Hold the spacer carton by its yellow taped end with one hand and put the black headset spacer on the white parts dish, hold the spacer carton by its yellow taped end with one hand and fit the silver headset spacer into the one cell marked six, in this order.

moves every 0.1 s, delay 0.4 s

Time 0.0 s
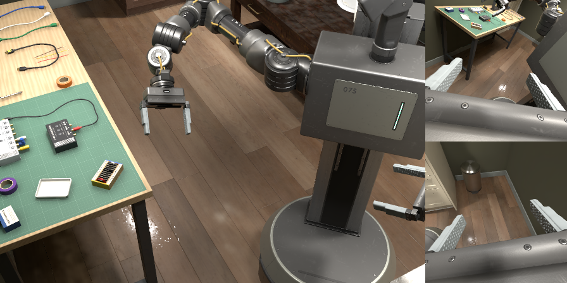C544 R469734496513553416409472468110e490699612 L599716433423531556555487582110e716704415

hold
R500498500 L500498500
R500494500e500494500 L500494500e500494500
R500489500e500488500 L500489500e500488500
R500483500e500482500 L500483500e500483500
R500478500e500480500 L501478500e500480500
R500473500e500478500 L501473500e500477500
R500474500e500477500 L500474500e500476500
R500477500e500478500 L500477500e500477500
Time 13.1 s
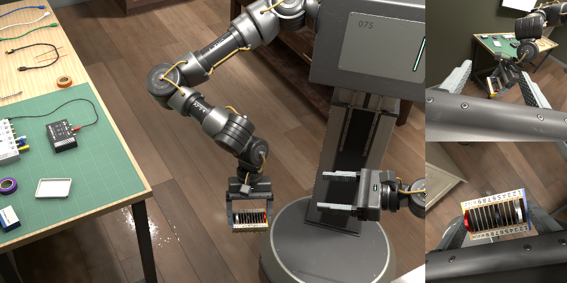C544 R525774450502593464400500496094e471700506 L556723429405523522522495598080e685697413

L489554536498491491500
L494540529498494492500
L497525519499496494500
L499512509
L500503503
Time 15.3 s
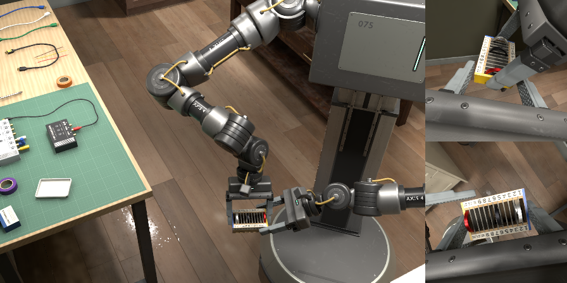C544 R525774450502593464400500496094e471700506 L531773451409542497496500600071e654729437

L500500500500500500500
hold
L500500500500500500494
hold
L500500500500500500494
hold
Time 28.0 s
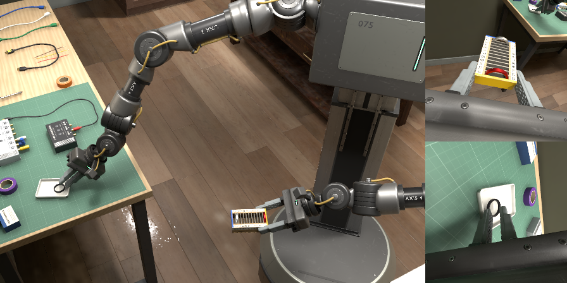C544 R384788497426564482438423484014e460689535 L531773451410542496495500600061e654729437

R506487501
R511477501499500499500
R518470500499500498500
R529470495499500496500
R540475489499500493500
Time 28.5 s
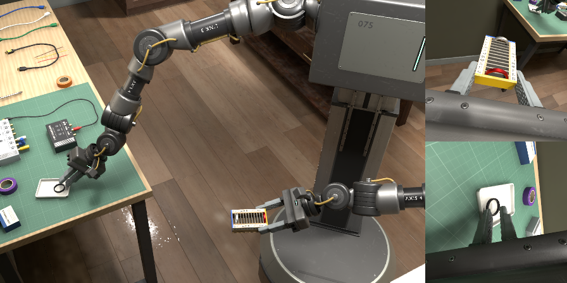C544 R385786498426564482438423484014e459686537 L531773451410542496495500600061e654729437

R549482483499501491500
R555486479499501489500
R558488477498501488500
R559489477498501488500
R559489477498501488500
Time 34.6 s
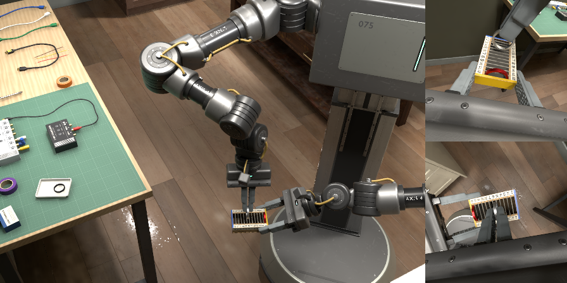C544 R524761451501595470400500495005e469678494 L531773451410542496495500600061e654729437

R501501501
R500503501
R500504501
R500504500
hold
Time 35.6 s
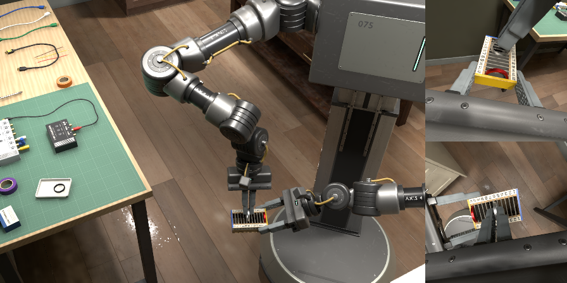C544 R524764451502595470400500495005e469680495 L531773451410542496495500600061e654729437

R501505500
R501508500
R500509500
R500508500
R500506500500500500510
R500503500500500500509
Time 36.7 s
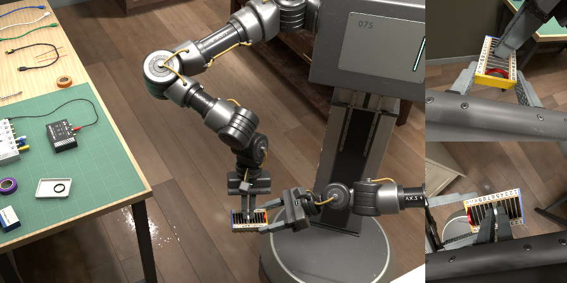C544 R524769451502595470400500495015e470683496 L531773451410542496495500600061e654729437

hold
R501497500
R501493500
R500488500
R500486500
R500488500
R501492500500500500540
R501496500499500500540
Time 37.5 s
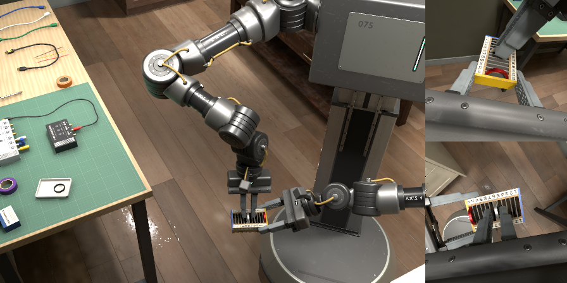C544 R524766451502595470400500495014e470682495 L531773451410542496495500600061e654729437

R501498499498500500540
R501500499498501500540
R501500499498501500540
R501501500498500500540
R501501500498500500540
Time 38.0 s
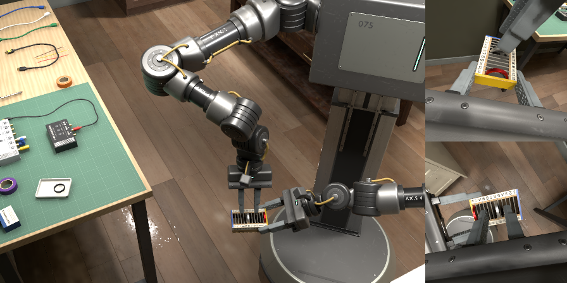C544 R525762451502595469400500495042e469680495 L531773451410542496495500600061e654729437

R501501499498500500535
R501500499
R501500499499500500500
R501500500499500500500
hold
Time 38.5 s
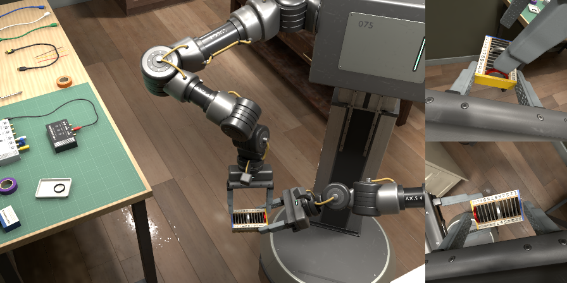C544 R525763450501594466400500496104e469681496 L531773451410542496495500600061e654729437

hold
hold
R500505500
R500510500500500500495
R500515500
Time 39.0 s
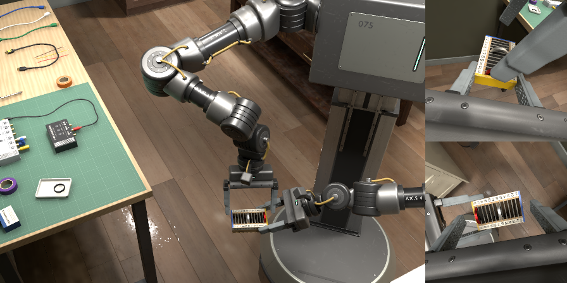C544 R525763450502593464400500496110e469681496 L531773451410542496495500600061e654729437

R500517500
R500518500500499500500
R500516500
R500513500
R500510500
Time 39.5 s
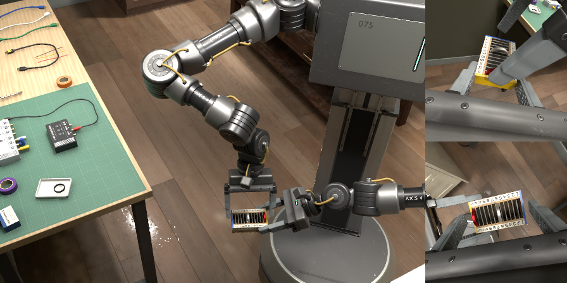C544 R525768450502594465400500496105e469685497 L531773451410542496495500600061e654729437

R500505500
hold
hold
R500500500500500500494
hold
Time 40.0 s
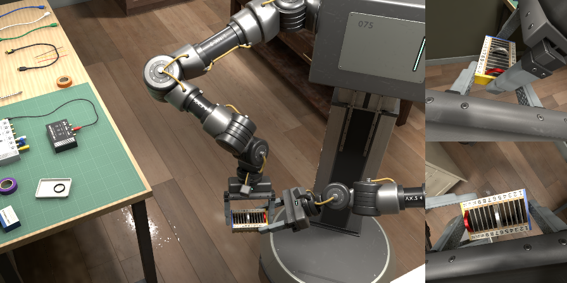C544 R525775450502593465400500495105e470689499 L531773451410542496495500600061e654729437

R500500500500500500494
hold
R500500501500500500494
hold
hold
hold
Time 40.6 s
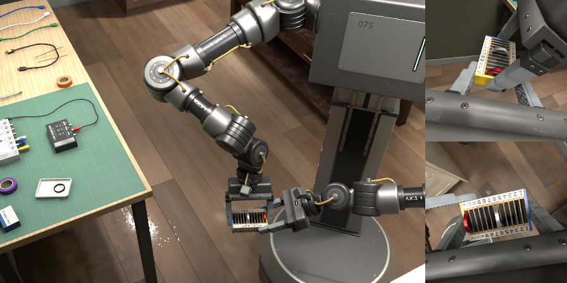C544 R525775450502593464400500495096e470689500 L531773451410542496495500600061e654729437

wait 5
L501499500500500500517
hold
hold
R501499500500500500504 L500500500
hold
hold
R500500499
hold
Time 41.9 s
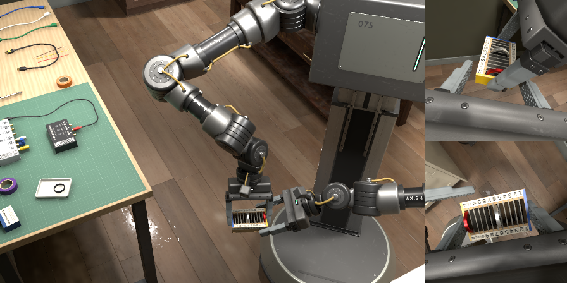C544 R525775450502593465400500495095e469690500 L531772451410542496495500600078e655729437

R500500500
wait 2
R498500500 L504498500500500500532
R493500500e497495504 L509496501
R485499500500503500500 L516493501
R476498501499506500500 L522490502
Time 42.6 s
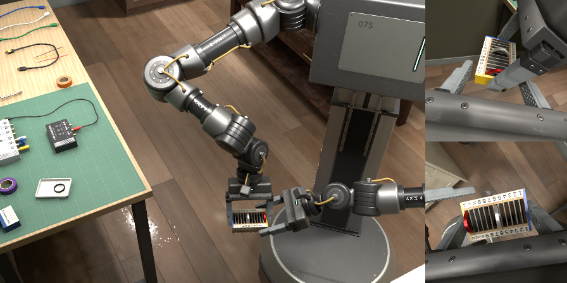C544 R525775450502593465400500495095e470690500 L531773451410542496495500600078e654729437

R462498503499513500500 L527487501
R449499505500520500500 L530485501
R439499509500526500500 L532485501
R435499513500529500500 L531486501
R435498518500530501500 L524489501
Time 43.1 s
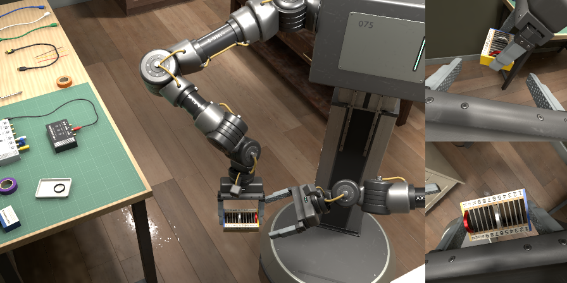C544 R515774450499593464400500504095e466687506 L540769451410543496495500600110e663728434

R437499524500529501500e490486530 L515492501
R440499531500530500500 L507496501
R444500537500530500500
R450500545500530501500 L500500500
R455501550500530501500
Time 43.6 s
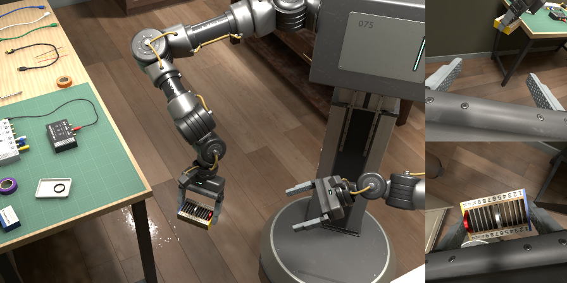C544 R483774458482593469414500551095e460681522 L554762452410543496495500600110e676726431

R457500552500530500500
R456500550501530500500
R452500546501530500500
R448501541500530500500
R445503537500529500500
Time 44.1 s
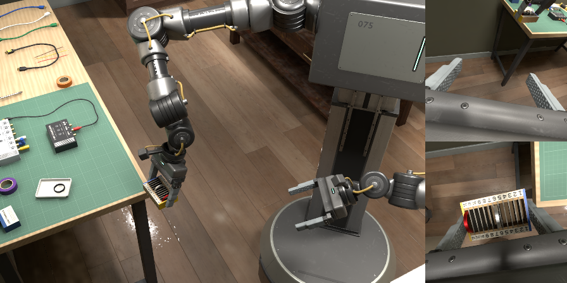C544 R458774480469593482452501588095e457675540 L554762452410542496495500600110e677725431

R445506535500529500500
R448511533501528501500
R455516528501525501500e500507488
R467523520500519501500e500510482
R479526512500512501500e501514482
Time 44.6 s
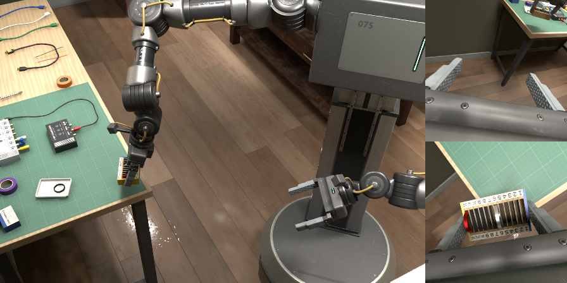C544 R431776501465594501504500600095e457672549 L554762452410542496495500600110e677726431

R491525505
R498522501500501500500
R501516500
R501511500
R501507500
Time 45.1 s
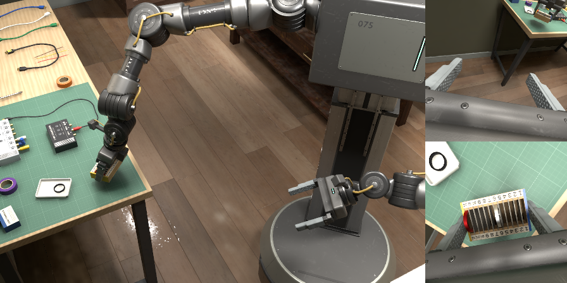C544 R415787511466593512533500595095e457678542 L554762452410542496495500600110e677725431

R501504500
hold
hold
hold
R500500500500500500516
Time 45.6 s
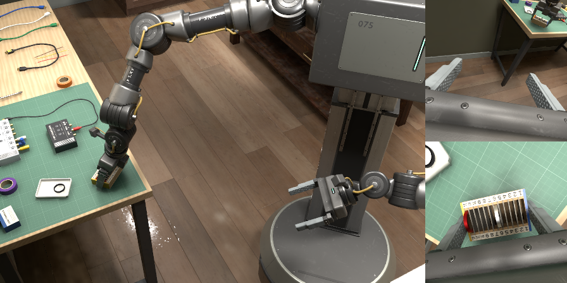C544 R416793511466593512532500595095e458682540 L554762452410542496495500600110e677725431

hold
hold
hold
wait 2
R500497500
R500493500
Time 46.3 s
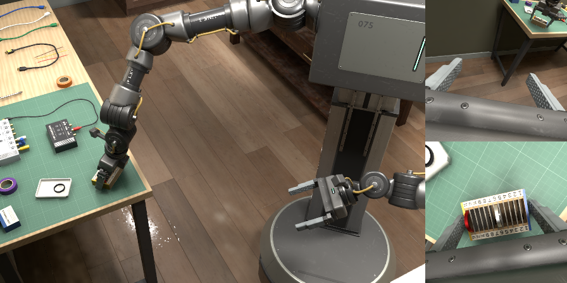C544 R416793511466593512532500595110e458682540 L554762452410542496495500600110e677725431

R500486500
R501479500
R502471499
R504463498
R506459497
R509457497
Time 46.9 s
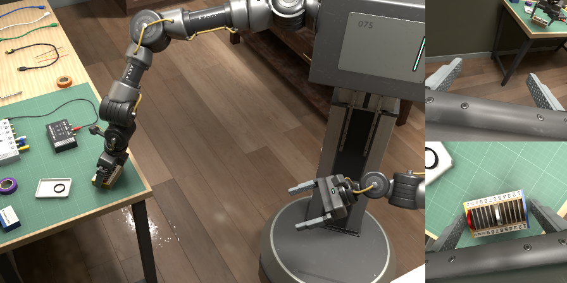C544 R416788511466593512532500595110e457679542 L554762452410542496495500600110e677725431

R509461497
R506471498
R503484499
R501493500
hold
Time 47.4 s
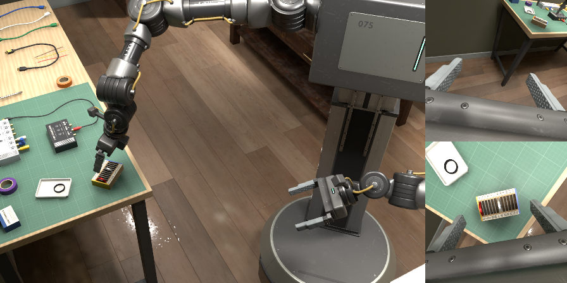C544 R419768509466593511532500595110e457670551 L554762452410542496495500600110e677725431

R500500500
hold
R501500500
hold
hold
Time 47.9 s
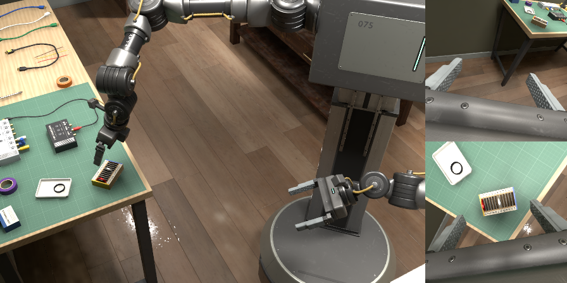C544 R420763509466593512532500595110e457668552 L554762452410542496495500600110e677725431

hold
hold
hold
hold
hold
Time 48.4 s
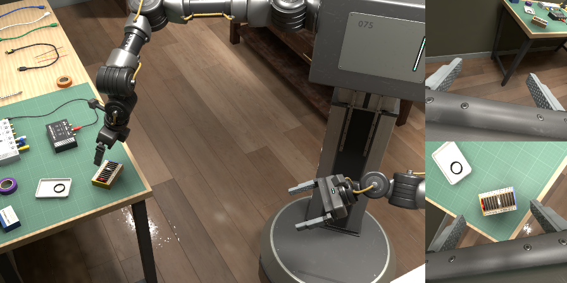C544 R420763509466593512532500595110e457668552 L554762452410542496495500600110e677725431

hold
hold
hold
hold
hold
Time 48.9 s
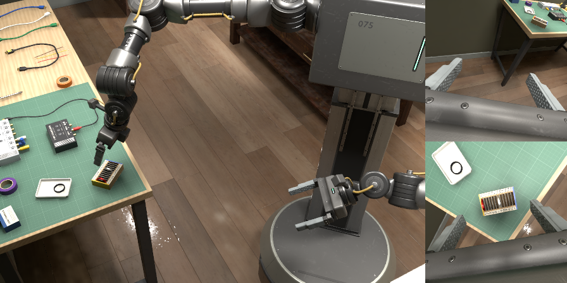C544 R420763509466593512532500595110e457668552 L554762452410542496495500600110e677725431

done
